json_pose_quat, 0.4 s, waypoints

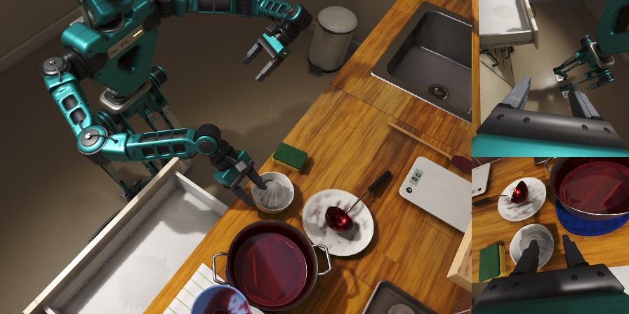R 721 -162 1000, 69 7 -72, 0 -100 -9, 48. L 466 194 1024, -30 -66 -69, -91 41 0, 75. Camera 919 -557 1910, -29 43 -85, 81 59 2
{"right": {"position": [0.721, -0.162, 1.000], "rotation": [0.041, -0.927, 0.014, -0.372], "gripper": 0.048}, "left": {"position": [0.466, 0.194, 1.024], "rotation": [0.330, 0.498, -0.773, 0.211], "gripper": 0.075}}

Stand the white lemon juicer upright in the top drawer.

{"right": {"position": [0.738, -0.162, 0.978], "rotation": [0.037, -0.926, 0.028, -0.375], "gripper": 0.023}, "left": {"position": [0.466, 0.195, 1.024]}}
